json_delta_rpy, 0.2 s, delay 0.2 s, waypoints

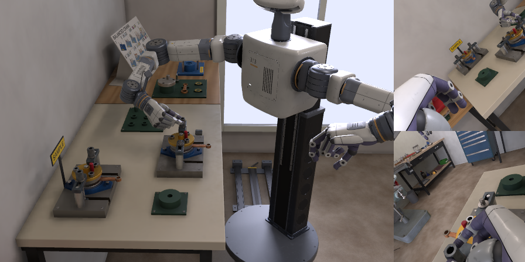R 425 -114 126, -77 40 -49, 47 88 -2, 9, tips 16 29 124, 16 62 126, 7 45 65, -10 42 58, -22 41 52. L 415 527 280, 18 -26 -95, -53 79 -31, 38, tips 15 -20 124, 24 -73 125, 6 -73 125, -10 -40 66, -22 -39 59. Camera 1179 1046 842, -51 -71 -48, -81 59 -1

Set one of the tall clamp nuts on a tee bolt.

{"right": {"position": {"x": 2.3, "y": -1.3, "z": 3.5}, "rotation": {"roll": 0.6, "pitch": -0.4, "yaw": 0.0}, "grip": 0.24, "thumb": {"thumb_x": -0.2, "thumb_y": -11.4, "thumb_z": 0.1}, "index": {"index_x": -0.1, "index_y": 12.2, "index_z": 0.0}, "middle": {"middle_x": 0.0, "middle_y": -0.9, "middle_z": 3.1}, "ring": {"ring_x": 0.0, "ring_y": -2.0, "ring_z": 2.3}, "little": {"little_x": 0.0, "little_y": -2.0, "little_z": 1.9}}, "left": {"position": {"x": 0.0, "y": 0.1, "z": 0.1}, "rotation": {"roll": 0.0, "pitch": 0.0, "yaw": 0.5}, "thumb": {"thumb_x": 0.3, "thumb_y": 0.7, "thumb_z": 0.2}, "index": {"index_x": 0.2, "index_y": -0.9, "index_z": 0.0}, "middle": {"middle_x": 0.0, "middle_y": -0.5, "middle_z": 0.1}, "ring": {"ring_x": -0.1, "ring_y": -1.5, "ring_z": -1.3}, "little": {"little_x": 0.2, "little_y": 0.0, "little_z": 0.0}}}
